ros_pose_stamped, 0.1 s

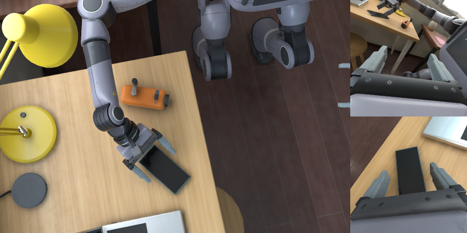R 531 -461 40, 60 46 -65, 60 -80 -1, 94. L 429 69 119, -23 -96 -17, -94 18 28, 94. Camera 628 -432 1105, -20 4 -98, 19 98 0
right_pose: {position: {x: 0.5305, y: -0.4611, z: 0.0402}, orientation: {x: -0.863, y: -0.288, z: -0.394, w: 0.135}}
right_gripper: {position: 0.0937}
left_pose: {position: {x: 0.4286, y: 0.0687, z: 0.1191}, orientation: {x: 0.555, y: -0.524, z: 0.322, w: 0.560}}
left_gripper: {position: 0.0940}

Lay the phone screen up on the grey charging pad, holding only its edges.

right_pose: {position: {x: 0.5303, y: -0.4601, z: 0.0348}, orientation: {x: -0.863, y: -0.288, z: -0.393, w: 0.136}}
right_gripper: {position: 0.0940}
left_pose: {position: {x: 0.4286, y: 0.0687, z: 0.1191}, orientation: {x: 0.555, y: -0.525, z: 0.322, w: 0.560}}
